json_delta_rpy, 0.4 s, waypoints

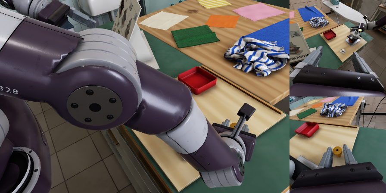R 543 -328 929, 81 32 -49, 36 -93 -1, 35. L 389 102 1147, 54 -63 -56, -80 -60 -8, 94. Base. Camera 166 -499 1393, 42 64 -65, 76 -63 -14

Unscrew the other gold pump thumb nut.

{"right": {"position": {"x": -28.9, "y": 18.8, "z": 67.9}, "rotation": {"roll": -2.6, "pitch": 19.0, "yaw": -4.2}}, "left": {"position": {"x": -0.6, "y": 0.4, "z": 0.1}}, "base": {"forward": 0.1, "left": 0.0, "turn_left": 0.0}}
